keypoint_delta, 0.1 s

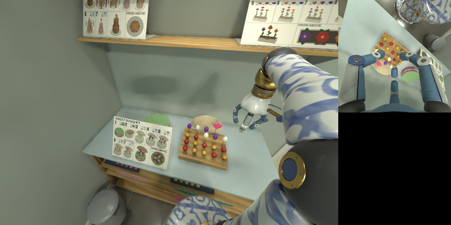R 303 360 346, 0 100 0, -99 0 12, 43, tips 0 -34 147, 19 11 147, -29 17 146. Base. Camera 1628, 0 64 77, 100 0 0

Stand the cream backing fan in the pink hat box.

R501500499496499500505499499t500500500i500500500m500500500 B519530478
